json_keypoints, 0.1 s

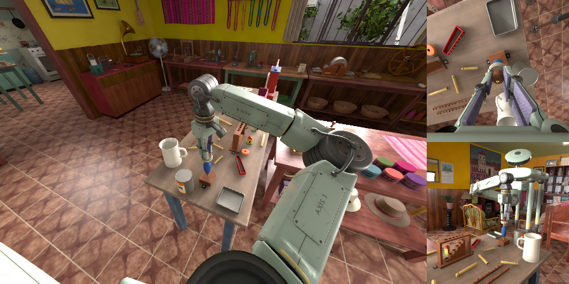R 603 202 191, 0 0 -100, -93 36 0, 21. Base. Camera 235 30 584, 71 27 -65, 36 -93 0
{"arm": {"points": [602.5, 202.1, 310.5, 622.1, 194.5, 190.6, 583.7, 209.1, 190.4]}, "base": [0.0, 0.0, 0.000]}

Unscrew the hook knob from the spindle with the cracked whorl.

{"arm": {"points": [602.9, 201.1, 310.5, 626.5, 191.8, 190.5, 579.3, 211.7, 190.6]}}
